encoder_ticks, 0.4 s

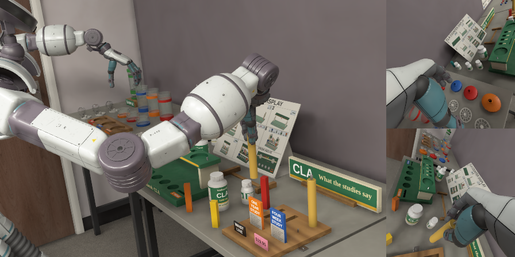R joints 84 48 -40 80 95 -89 -51, 783 -337 274, 0 -1 -100, 26 97 0, 14, tips 22 39 153, 34 75 154, 8 73 155. L joints 79 107 -56 115 106 -52 -11, 521 570 332, 0 0 -100, -94 34 0, 98, tips 22 1 154, 34 -117 155, 9 -117 154. Torso joints 480. Base. Camera 269 -1640 744, 24 93 -29, 96 -28 -10
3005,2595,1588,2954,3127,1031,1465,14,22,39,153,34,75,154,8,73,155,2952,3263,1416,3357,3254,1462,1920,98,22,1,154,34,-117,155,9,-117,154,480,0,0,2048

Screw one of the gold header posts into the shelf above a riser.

2995,2564,1579,3081,3103,1060,1608,0,24,67,144,31,62,150,8,58,147,2952,3263,1416,3357,3254,1462,1920,98,22,2,154,34,-117,155,9,-117,154,481,0,0,2048
